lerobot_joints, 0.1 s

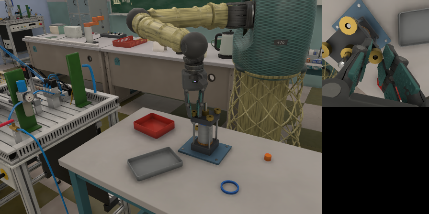R joints 95 61 82 103 -88 -86 -150, 731 -366 182, -1 0 -100, 21 -98 0, 22. Torso joints 675. Base. Camera 1600 -281 607, -88 -21 -43, -21 98 -5
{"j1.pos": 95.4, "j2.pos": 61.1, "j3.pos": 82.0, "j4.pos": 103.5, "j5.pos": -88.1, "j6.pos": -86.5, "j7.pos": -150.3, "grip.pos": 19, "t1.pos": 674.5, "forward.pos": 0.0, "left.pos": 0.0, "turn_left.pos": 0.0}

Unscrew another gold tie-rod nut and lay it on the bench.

{"j1.pos": 96.1, "j2.pos": 61.1, "j3.pos": 81.4, "j4.pos": 103.6, "j5.pos": -87.8, "j6.pos": -86.3, "j7.pos": -162.7, "grip.pos": 9, "t1.pos": 674.5, "forward.pos": -0.1, "left.pos": 0.0, "turn_left.pos": 0.0}
